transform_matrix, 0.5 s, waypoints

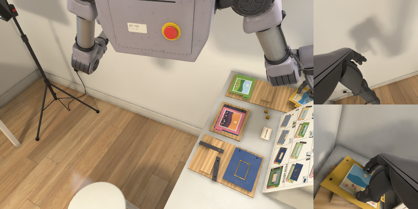R 364 -601 796, 4 16 -99, -46 -87 -16, 61, tips 14 9 124, 24 84 125, 5 87 125, -12 42 56, -28 39 52. L 487 386 893, 0 0 -100, -100 0 0, 96, tips 15 12 123, 26 -105 124, 5 -106 125, -16 -106 122, -40 -102 103. Base. Camera -591 -180 1619, 65 23 -73, 28 -96 -5
right matrix: 0.885 -0.463 0.037 0.364 -0.463 -0.872 0.157 -0.601 -0.041 -0.156 -0.987 0.796; gripper: 0.061; thumb: 0.014 0.009 0.124; index: 0.024 0.084 0.125; middle: 0.005 0.087 0.125; ring: -0.012 0.042 0.056; little: -0.028 0.039 0.052
left matrix: 0.000 -1.000 0.002 0.487 -1.000 0.000 -0.001 0.386 0.001 -0.002 -1.000 0.893; gripper: 0.096; thumb: 0.015 0.012 0.123; index: 0.026 -0.105 0.124; middle: 0.005 -0.106 0.125; ring: -0.016 -0.106 0.122; little: -0.040 -0.102 0.103
base: 0.000 0.000 0.000

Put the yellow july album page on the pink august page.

right matrix: 0.953 -0.302 0.025 0.372 -0.303 -0.948 0.096 -0.456 -0.005 -0.099 -0.995 0.823; gripper: 0.046; thumb: 0.016 0.021 0.124; index: 0.024 0.080 0.125; middle: 0.005 0.081 0.124; ring: -0.012 0.042 0.057; little: -0.027 0.039 0.052
left matrix: 0.001 -1.000 0.002 0.487 -1.000 -0.001 -0.002 0.386 0.002 -0.002 -1.000 0.893
